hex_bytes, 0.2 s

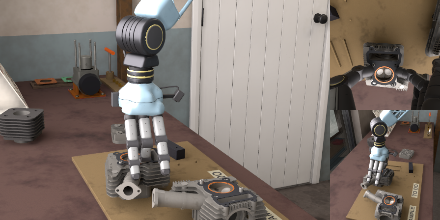R -54 440 1096, -1 100 -1, 24 -1 -97, 51, tips 0 -39 160, 30 122 159, 0 36 162, -30 104 173. Camera 540, 0 29 96, 100 -1 0

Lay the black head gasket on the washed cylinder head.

8037FB7F4800800800A538007E981B80080080080081B826800800800
